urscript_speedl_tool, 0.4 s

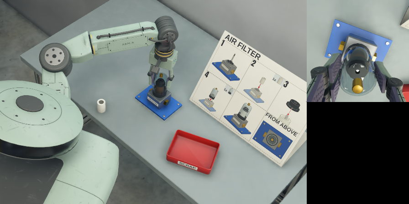R 106 1368 1210, 0 100 0, 92 0 -40, 49. Base. Camera 2341, 5 78 63, 100 -6 0

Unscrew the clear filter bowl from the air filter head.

speedl(in_tool([0.001, 0.000, 0.000, 0.00, 0.00, -2.02]), a=5)
rq_move(169)
set_base([0.000, 0.000, 0.000])
